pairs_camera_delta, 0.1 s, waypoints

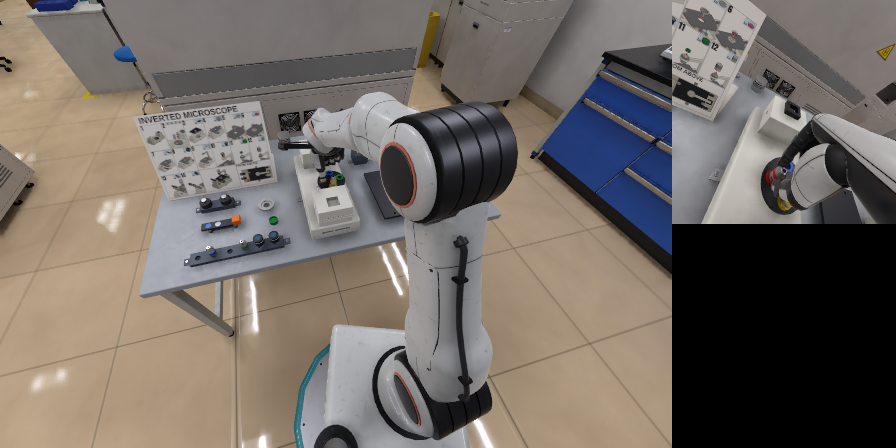R -47 -181 884, 1 59 80, 0 -81 59, 7, tips 19 46 177, 23 86 179, 10 64 99, -14 59 88, -31 58 79. Base. Camera 1434, 0 -60 -80

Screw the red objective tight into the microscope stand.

position x=+0 y=+0 z=+0 grip=+1 thumb thumb_x=+2 thumb_y=-2 thumb_z=+0 index index_x=-1 index_y=+2 index_z=+0 middle middle_x=+0 middle_y=+0 middle_z=+0 ring ring_x=+0 ring_y=+0 ring_z=+1 little little_x=+1 little_y=+0 little_z=-1 | base forward=+0 left=+0 turn_left=+0.0
